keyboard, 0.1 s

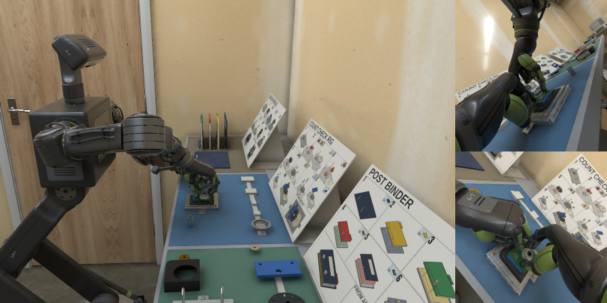R -77 519 1110, 6 100 3, 91 -7 40, 31, tips 16 24 125, 24 70 125, 6 70 126, -10 40 66, -21 39 59. L -84 531 1140, 47 65 -59, -40 76 52, 0, tips 21 -44 80, 17 -51 125, 6 -43 75, -10 -40 66, -22 -39 60. Base. Camera 565, 0 32 95, 100 -1 0

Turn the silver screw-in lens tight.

R> w1 x10 thumb 0 2 -1 index 0 -2 0 middle 0 -1 -1
